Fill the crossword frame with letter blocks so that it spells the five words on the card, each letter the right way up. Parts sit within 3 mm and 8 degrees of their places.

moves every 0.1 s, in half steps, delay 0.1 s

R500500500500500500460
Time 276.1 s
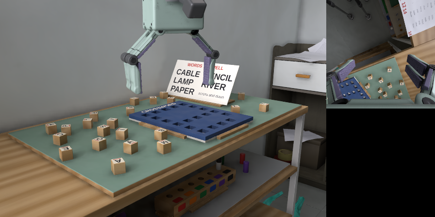C515 R506524385500600500408500462120e549481308

R497504503500500500460
R491508508500500500460
R479522521500500500460
R464540540500500500460
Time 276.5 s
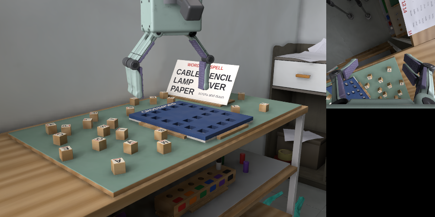C515 R504526387500600500408500462105e549481309

R449556554500500500460e453522549
R443568563500500500460e448526558
R440572564499500502460e449530560
R438574565501498502466e450536565
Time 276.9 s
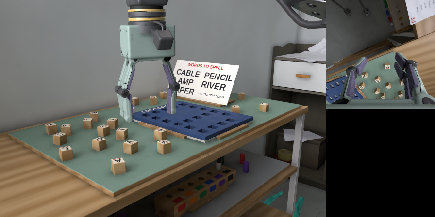C515 R494538398501600500408501462069e539486319

R438574565e454542566
R440576564e457542571
R449570554e468536560
R462560539
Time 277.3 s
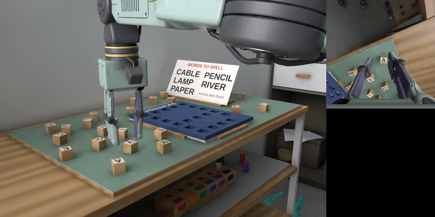C515 R481554412501600500408501461040e529494333

R476544524
R491524510
R498510501
hold
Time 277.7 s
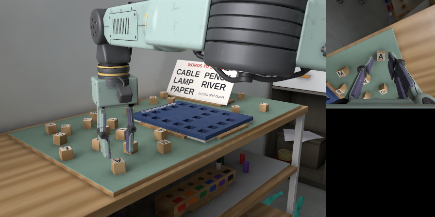C515 R477562416500600500408500461040e526500340

hold
R500502500
R500514500
R498526499
R498530499
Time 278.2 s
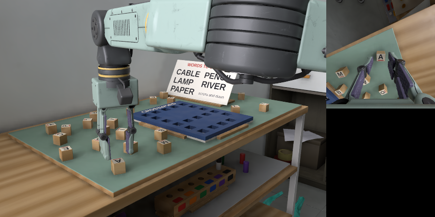C515 R477563416500600500408500461040e526500340

R500526500500500500476
R502516501
R500510500
hold
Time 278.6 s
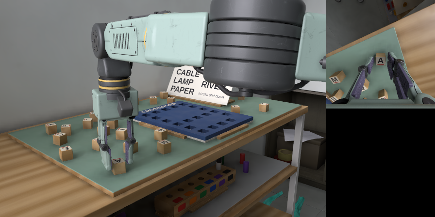C515 R477569416500600500408500461033e525503340

hold
hold
R500480500
R501458502498504499500e503472505
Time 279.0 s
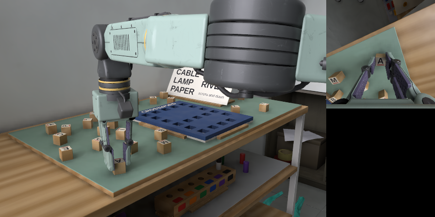C515 R477569416500600500408500461025e525504340

R510440517498518499500e502464513
R519442535500534500500e498472522
R532462557500558500500e491488537
R543484577500578500500e488500549
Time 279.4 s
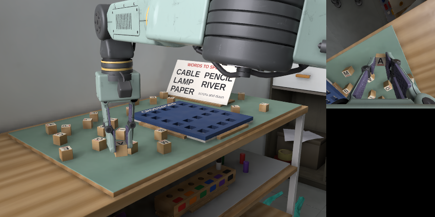C515 R479559420500600500404500473025e525498342

R547500584500586500500e488504555
R549500589500590500500e489506561
R549500589500590500500e490510564
R549500589500590500500e493508567
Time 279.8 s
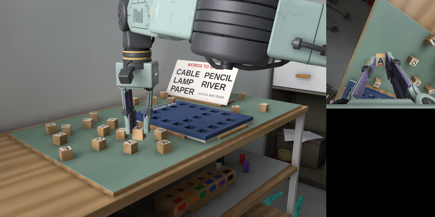C515 R488556437500600500406500534025e523498354

R548502587500590500500e496506572
R550500587501590498500e499510568
R550500587502590499500e501510571
R549500589502592501500e505508576
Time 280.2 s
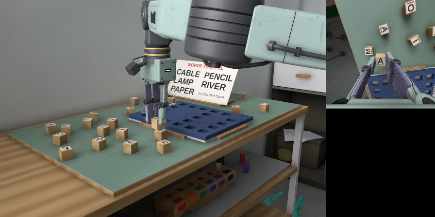C515 R499557456500600499447501585025e522500369

R549502589502590501500e510504580
R549500589500590500500
R548498587502590501500
R549500585502590501500e522504581
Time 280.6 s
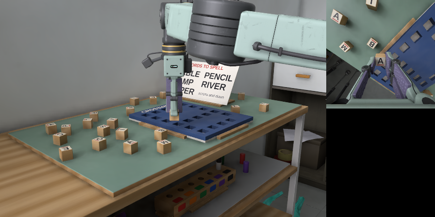C515 R510557475500600499511501599025e524501386

R541504574502576501500
R534506562502562501500
R519518535502536501500
R506530514500516500500
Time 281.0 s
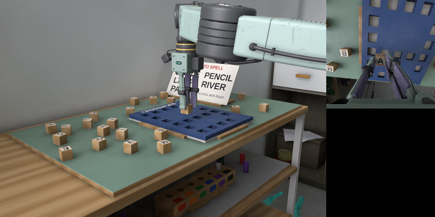C515 R519557491500600500563500577025e529503402

R499530502500506500500
R500520500
R501510498
hold
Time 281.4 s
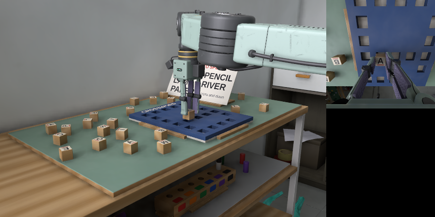C515 R520563493500600500569500572025e530506403

hold
hold
R499500502
R498500501
R498502501
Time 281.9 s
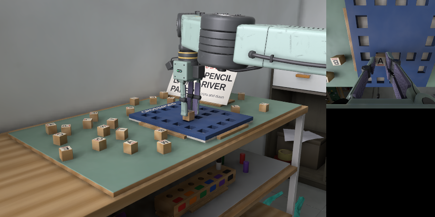C515 R520563493500600500569500572025e530507403

hold
R500506500
R500508500
R500510500
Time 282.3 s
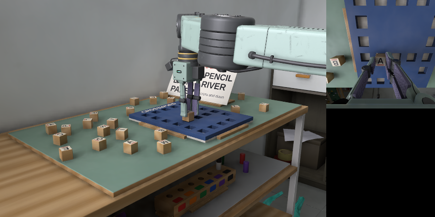C515 R520564493500600500569500572025e530507403

R500510500
R500512500
R500510500e500498500
R500508500
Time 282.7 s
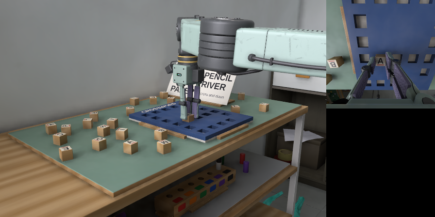C515 R520566493500600500569500572025e530508403

R500504500
R500502500500500500510
R500500500500500500508
hold
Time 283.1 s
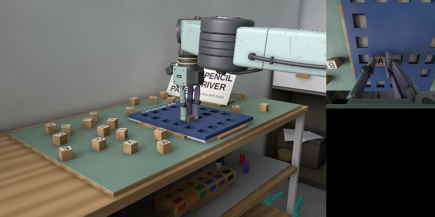C515 R520567493500600500569500572026e530508403

hold
hold
hold
R500486500
R498470499500498500507
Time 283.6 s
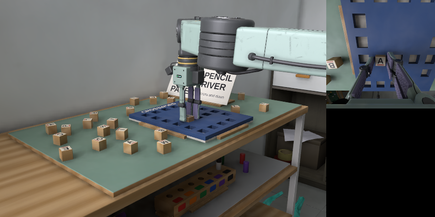C515 R520567493500600500569500572033e530508403

R489462495500496500500
R475464487500494500500
R446480470500486500500
R420492458500476500500e488494468
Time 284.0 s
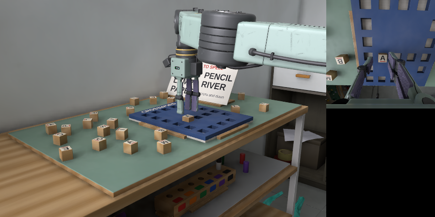C515 R517560492500600500567500574040e529505402

R404500450500470500500e488494470
R395500445500470500500e490498470
R394502443500470500500e492504477
R395504445500470500500e497500489
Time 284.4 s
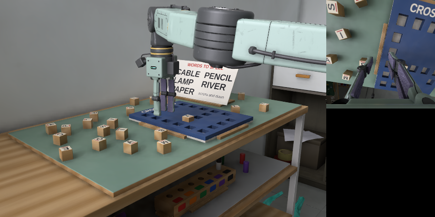C515 R497559481500600500551500586040e527504396

R402510449499472502500
R413514454499474502500
R442514469499482502500
R469512485499490502500
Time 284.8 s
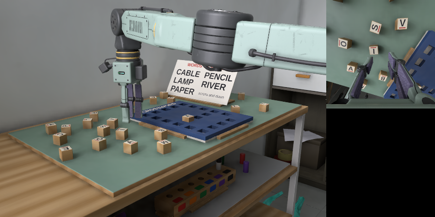C515 R476561470501600500532500595040e527506395

R489506495
hold
hold
hold
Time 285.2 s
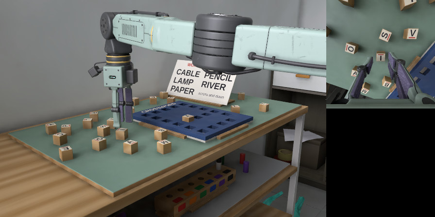C515 R472563468500600500527500596040e527507396

R498512501
R498526501
R499530502
R501524502500502500476
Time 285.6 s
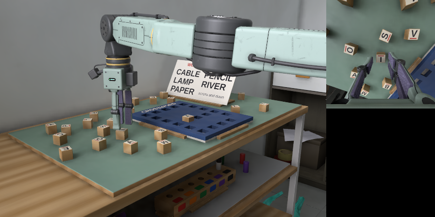C515 R472565468500600500527500596040e527508396

R500516500
R500510500
hold
hold
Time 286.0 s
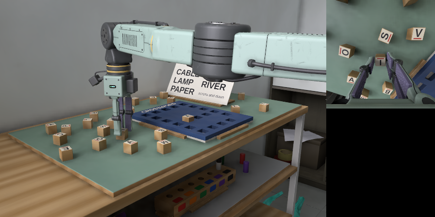C515 R472569468500600500528500596028e526510396

hold
R500480500
R502458501500496500500
R512440503500480500500e503462497
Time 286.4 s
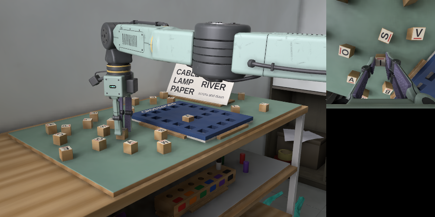C515 R472568468500600500528500596025e527510396

R526442505500462500500
R540462507500436500500
R554486509501414498500
R561498511501404498500e493492473
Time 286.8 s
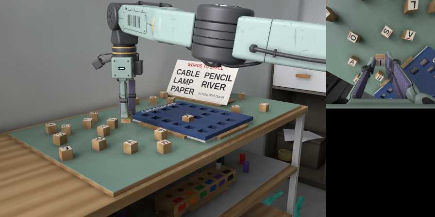C515 R477557469499600500500500600025e526503393

R563500512501400498500e495490476
R561500511501400498500e495494480
R561500511501400498500e497496482
R563500512501398498500e498490491
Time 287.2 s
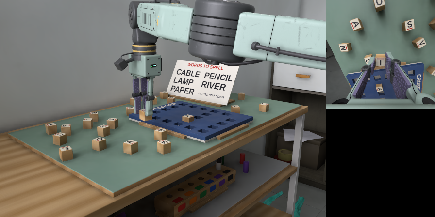C515 R490556471499600500434499575025e525502388

R563500512501398498500e500490494
R563500512500398500500e501490498
R561500511499400498500e502490501
R563500512501396498500e502488501
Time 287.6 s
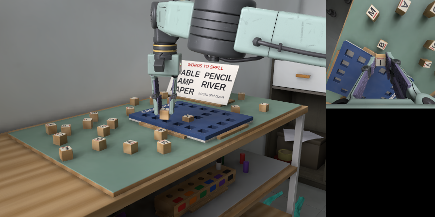C515 R504556474499600500401499510025e524500386

R559500511500400500500e502488499
R554502509500414500500e503488503
R543506508501432498500e503492505
R526518505501458498500
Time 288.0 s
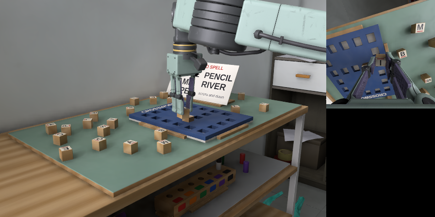C515 R517557476499600500418499443025e525497386

R510530501501482498500
R502530501500494500500
R500522500500498500500
R500508500
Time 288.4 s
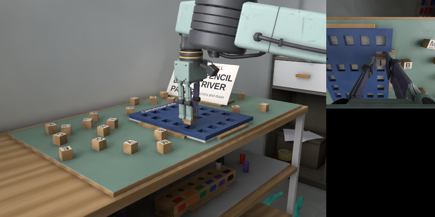C515 R520562477500600500431500427025e525499386

hold
hold
hold
R501500498
R501502496
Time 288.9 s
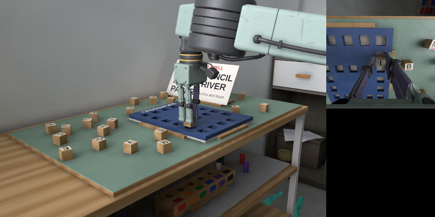C515 R520563477500600500431500428025e525499386

R501502496
R502504499
R502506501
R500508500
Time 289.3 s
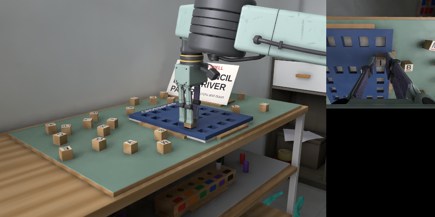C515 R520564476500600500431500428025e524500386

R500510500
R500510500
R500510500
R500510500
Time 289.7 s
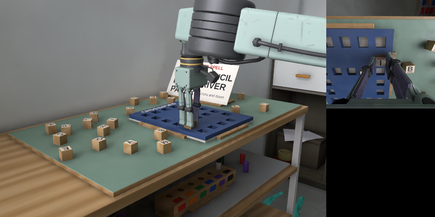C515 R520566476500600500431500428025e524501386

R500508500
R500504500
R500502500500498500510
R500500500500498500508
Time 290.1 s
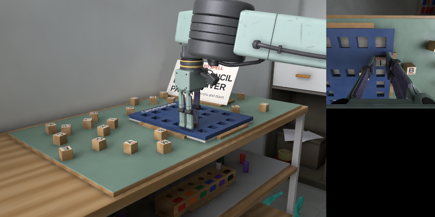C515 R521567476500600500431500427025e524502386

R500500500500500500500
hold
hold
hold
R500484500
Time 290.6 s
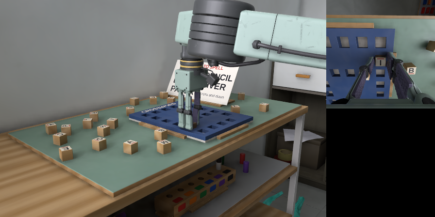C515 R520567476500600500431500427033e524502386

R498470499500500500507e503478497
R490462493
R478466483500498500500
R456478465500496500500
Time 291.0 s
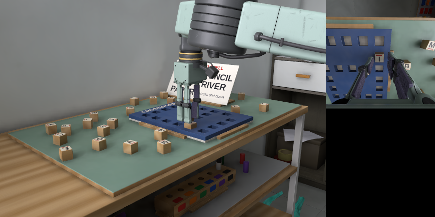C515 R519561475500600500432500427040e525498385

R432494445500494500500
R418500431500492500500e491500443
R413500427500490500500e493498444
R411500427500490500500e496498449
